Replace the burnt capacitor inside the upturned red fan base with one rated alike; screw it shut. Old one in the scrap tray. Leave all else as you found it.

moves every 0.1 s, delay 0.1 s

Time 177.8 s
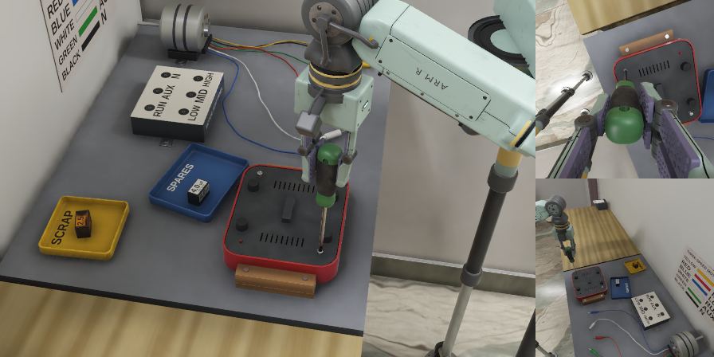C543 R520666432500600500418500557031e597636395

R499503499500557500500e500502499
R499503498500557500500e503498501
R499503499500557501500e504498501
R499503499500558501500e500503499
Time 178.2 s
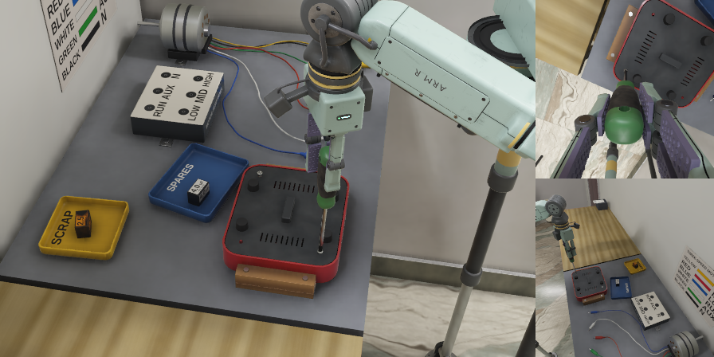C543 R520666431500600500484500599031e596636395

R498503499500557500500e498504498
R498503499500556500500e499501500
R498503500500557501500e500500500
R499503501500557501500e499503499
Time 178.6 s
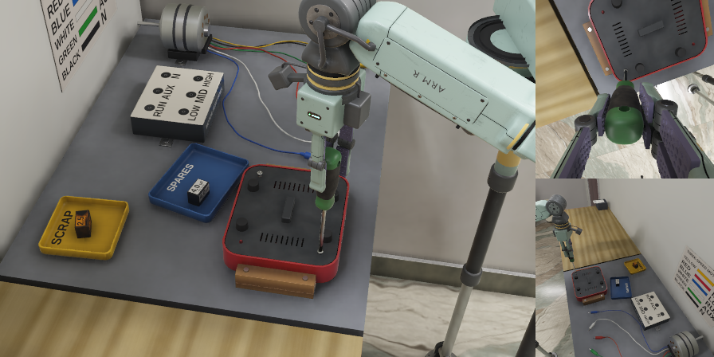C543 R519666431500600501553499585031e596636395

R498503501500557501500e498504498
R498503501500558501500e500502499
R498503501500558501500e500500500
R499503501500556501500e500503499
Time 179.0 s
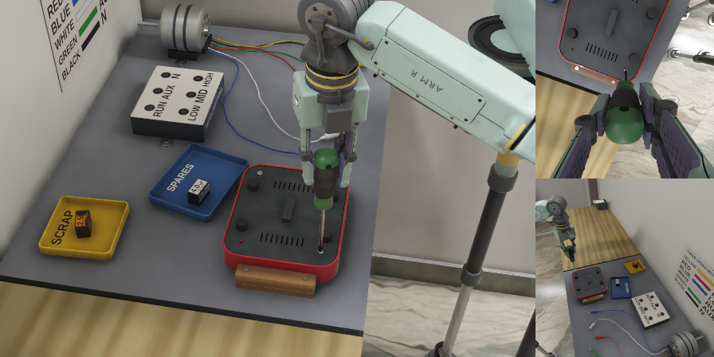C543 R519666431500600500600500509031e595636395

R499503501500557501500e499505498
R499503501500558501500e500502499
R500503501500554501500e501503499
R500503501500534501500e502503499
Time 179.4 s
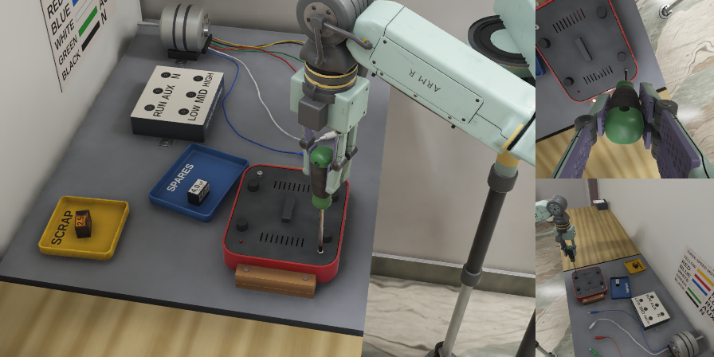C543 R519666432500600500575500434031e594637394

R500503500500513501500
R499503500
hold
hold
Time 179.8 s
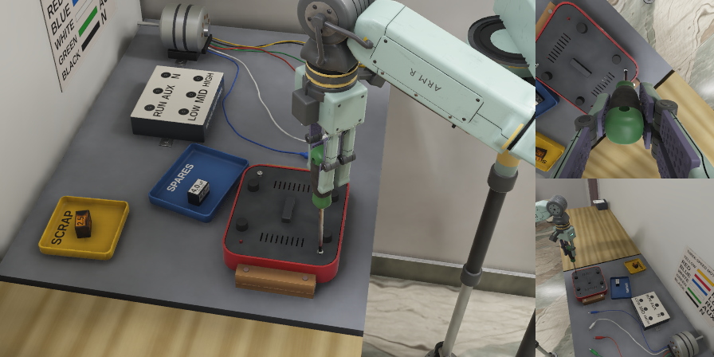C543 R519666432500600500553500415031e594637394

R499500500500498501500
R499498499500492501500
R500498499500474501500
R500498499500456501500e509488506
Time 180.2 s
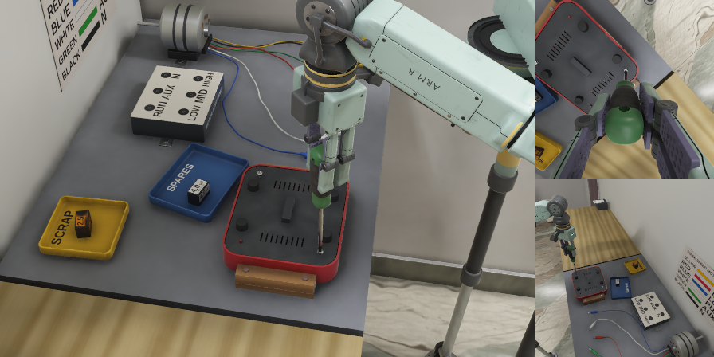C543 R519666432500600500557500418031e595636395

R500499499500447500500e504494503
R500500498500445500500e499503499
R500500498500445500500e499504498
R501500499500445500500e500502499
